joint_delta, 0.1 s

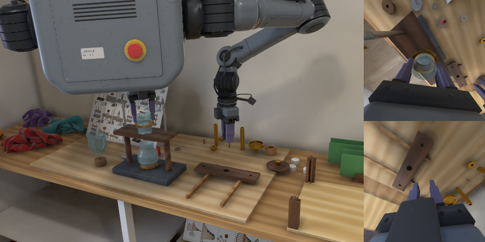R joints 87 64 -122 128 -62 -20 44, 300 -299 141, -1 1 -100, 97 25 -1, 28. L joints 100 6 -112 118 -68 -1 35, 316 1 231, 0 0 -100, 27 -96 0, 55. Torso joints 589. Base. Camera -848 -170 611, 94 3 -33, 1 -100 -7

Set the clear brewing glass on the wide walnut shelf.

L496500497498502496498490 B500500500
